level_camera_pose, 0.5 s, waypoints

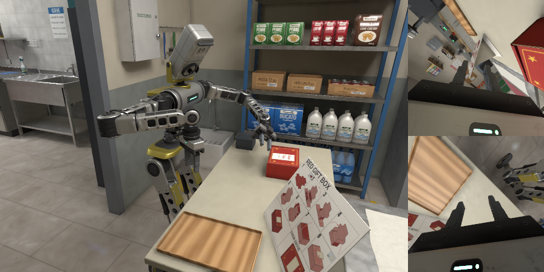R -48 488 921, 0 100 0, -54 0 84, 55. L 307 524 1202, -17 32 -93, 82 58 4, 36. Base. Camera 700, 0 36 93, 100 0 0
R488622480500600500446500584055 L577631550483532407582558504036 B500500500

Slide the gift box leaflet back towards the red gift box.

L577631550483531407582558505036 B505500366
